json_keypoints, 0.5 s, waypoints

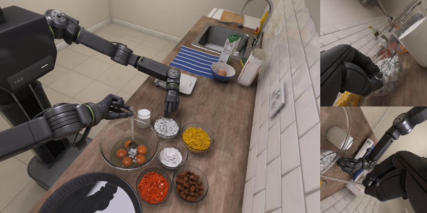R 588 -20 224, 77 55 -31, -62 75 -23, 0, tips 12 33 104, 22 40 104, 6 45 105, -9 36 47, -18 35 43. L 657 180 47, 22 -57 -79, -26 74 -61, 1, tips 13 -33 104, 20 -46 105, 5 -46 105, -9 -36 47, -18 -35 43. Camera 798 -341 664, -22 65 -73, 90 42 10
{"right": {"points": [495.1, -86.6, 261.0, 594.2, -27.9, 225.9, 581.7, -13.0, 221.4], "thumb": [12.4, 33.4, 104.4], "index": [22.4, 40.3, 104.4], "middle": [5.9, 44.8, 104.9], "ring": [-8.7, 36.4, 47.2], "little": [-18.3, 35.1, 42.7]}, "left": {"points": [631.5, 249.0, 141.5, 654.7, 187.7, 40.5, 660.1, 172.4, 53.1], "thumb": [13.1, -32.8, 103.9], "index": [19.7, -46.0, 105.4], "middle": [5.4, -45.8, 104.5], "ring": [-8.6, -36.0, 47.1], "little": [-18.2, -34.9, 42.9]}}

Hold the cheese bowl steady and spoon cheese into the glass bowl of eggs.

{"right": {"points": [510.9, -106.0, 265.9, 606.6, -43.2, 228.6, 593.9, -27.8, 227.2], "thumb": [16.4, 51.4, 97.4], "index": [16.9, 30.9, 99.6], "middle": [5.0, 38.6, 101.9], "ring": [-9.0, 35.8, 47.0], "little": [-18.0, 35.1, 42.6]}, "left": {"points": [631.3, 249.0, 141.6, 654.6, 187.4, 40.8, 659.8, 172.5, 53.1], "thumb": [13.4, -43.1, 100.1], "index": [19.1, -40.1, 102.8], "middle": [5.3, -41.1, 102.3], "ring": [-8.9, -35.4, 46.8], "little": [-17.8, -34.9, 42.8]}}
